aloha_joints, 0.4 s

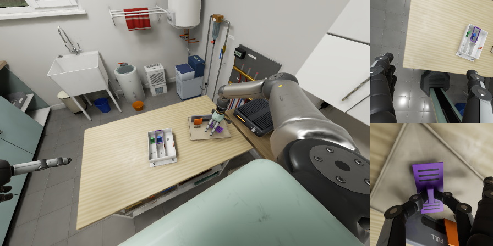R joints 82 54 -123 64 -51 12 -3, 528 -518 51, 0 1 -100, -32 95 1, 5, tips 0 -13 144, 23 93 137, 0 9 146, -23 93 137. L joints -51 107 81 144 -84 11 -106, 417 273 425, 37 -12 -92, -1 -99 12, 126, tips 0 76 145, 23 -74 147, 0 -74 147, -23 -74 147. Torso joints 920. Base. Head -28 50. Camera 123 -37 782, 56 -30 -77, -47 -88 0
[-0.883, 1.863, 1.414, 2.519, -1.467, 0.196, -1.850, 1.00, 0.000, 0.076, 0.145, 0.023, -0.074, 0.147, 0.000, -0.074, 0.147, -0.023, -0.074, 0.147, 1.431, 0.944, -2.148, 1.123, -0.895, 0.212, -0.047, 0.04, 0.000, -0.013, 0.144, 0.023, 0.093, 0.137, 0.000, 0.009, 0.146, -0.023, 0.093, 0.137, 0.920, 0.000, 0.000, 0.000, -0.494, 0.872]

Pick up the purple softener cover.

[-0.884, 1.862, 1.413, 2.517, -1.467, 0.195, -1.852, 1.00, 0.000, 0.076, 0.145, 0.023, -0.074, 0.147, 0.000, -0.074, 0.147, -0.023, -0.074, 0.147, 1.552, 0.977, -2.087, 1.293, -1.046, 0.139, 0.080, 0.00, 0.000, 0.013, 0.129, 0.023, 0.084, 0.142, 0.000, -0.030, 0.118, -0.023, 0.084, 0.142, 0.920, 0.000, 0.000, 0.000, -0.494, 0.872]
